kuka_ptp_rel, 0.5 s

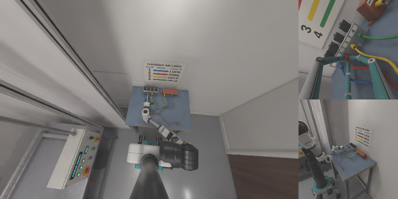R joints 17 4 -60 74 -59 -54 -89, 645 74 43, 95 0 -31, -31 0 -95, 11, tips 0 -16 199, 9 5 200, -9 4 200. Torso joints 506. Base. Camera 36 2 1150, 45 4 -89, 9 -100 0

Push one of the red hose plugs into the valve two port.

PTP_REL {A1 1.15, A2 -0.34, A3 0.44, A4 -1.26, A5 0.74, A6 0.83, A7 -0.12}
GRIP(0.0)
SET_index({index_x 1.7, index_y -0.1, index_z -0.5})
SET_middle({middle_x -1.1, middle_y 0.5, middle_z -0.8})
